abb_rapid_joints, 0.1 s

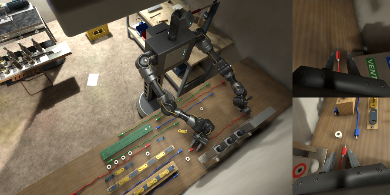R joints 59 2 -44 46 -32 -96 129, 726 -211 913, 30 -58 -76, -93 -34 -11, 38. L joints 55 21 -43 60 -34 -81 133, 746 369 915, 44 53 -72, 89 -32 31, 34. Torso joints 784. Base. Camera 716 -665 2145, -39 27 -88, 54 84 1
T_ROB_R: MoveAbsJ [59.3,1.5,-44.2,46.2,-31.5,-95.6,129.5], vmax, fine, tool0;
T_ROB_R: g_MoveTo 38.0;
T_ROB_L: MoveAbsJ [55.1,21.4,-43.4,59.8,-34.2,-81.3,133.1], vmax, fine, tool0;
T_ROB_L: g_MoveTo 33.5;
Set_torso [784.1];
Set_base [0.0,0.0,0.0];

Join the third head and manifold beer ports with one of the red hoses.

T_ROB_R: MoveAbsJ [60.2,0.7,-44.8,42.6,-30.9,-94.5,128.5], vmax, fine, tool0;
T_ROB_L: MoveAbsJ [55.7,20.7,-43.9,57.5,-34.0,-81.0,132.5], vmax, fine, tool0;
